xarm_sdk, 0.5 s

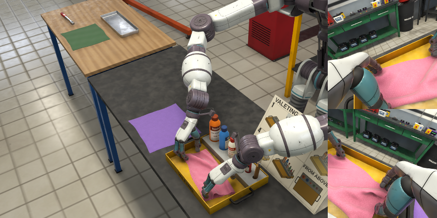R 826 -2 31, -6 23 -97, 100 -1 -7, 47, tips 21 24 153, 30 92 155, 6 92 155. L 848 224 36, -12 -22 -97, -99 11 9, 119, tips 22 11 153, 30 -128 154, 6 -130 155. Base. Camera 1509 1013 1288, -38 -68 -63, -83 55 -9
right.set_servo_cartesian([825.7, -1.7, 30.9, -176.0, -13.5, 88.6])
right.set_gripper_position(339)
right.move_thumb(21.3, 24.3, 153.5)
right.move_index(30.0, 91.9, 154.8)
right.move_middle(5.8, 92.4, 154.5)
left.set_servo_cartesian([848.4, 224.5, 35.7, 174.4, -13.2, -94.8])
left.set_gripper_position(850)
left.move_thumb(21.9, 11.4, 152.5)
left.move_index(29.8, -128.3, 154.0)
left.move_middle(5.9, -129.8, 155.0)
base.move(0.0, 0.0, 0.0)

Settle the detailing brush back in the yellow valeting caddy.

right.set_servo_cartesian([836.3, 6.0, 83.3, -174.5, -6.0, 86.8])
right.set_gripper_position(474)
right.move_thumb(21.3, 14.9, 153.5)
right.move_index(30.0, 101.4, 154.8)
right.move_middle(5.8, 102.1, 154.6)
left.set_servo_cartesian([852.6, 233.6, 84.3, 173.9, -5.7, -94.6])
left.set_gripper_position(580)
left.move_thumb(21.6, -10.5, 153.2)
left.move_index(29.7, -107.5, 154.7)
left.move_middle(5.9, -110.8, 154.5)
